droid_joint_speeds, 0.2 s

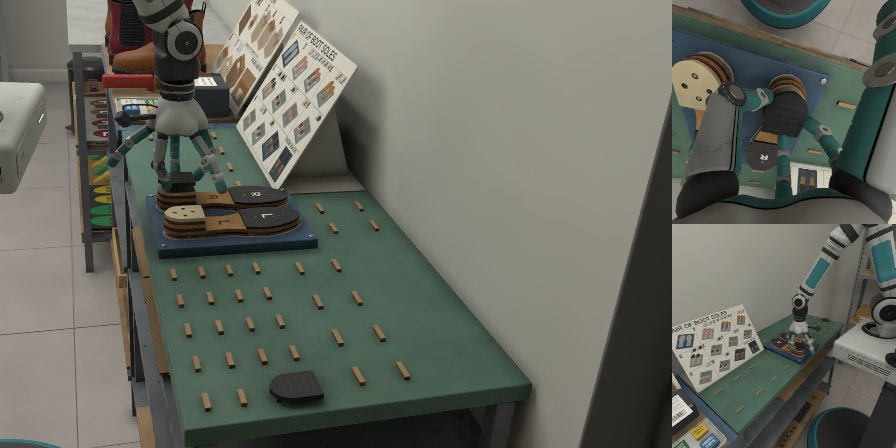R joints -24 16 135 0 30 -35, 392 149 81, -1 0 -100, 52 85 0, 54, tips 0 -34 147, 112 -37 129, 20 27 147, -22 30 147, -111 -36 129. Torso joints 719. Base. Camera 393 -1233 641, 19 89 -42, 98 -18 8

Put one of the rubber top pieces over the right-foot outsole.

[0.03, 0.05, -0.01, 0.09, -0.04, -0.11, 0.76, 0.000, 0.000, 0.000, 0.000, 0.000, 0.000, 0.000, 0.000, 0.000, 0.000, 0.000, 0.000, 0.000, 0.000, 0.000, 0.000, 0.000, 0.000, 0.00]
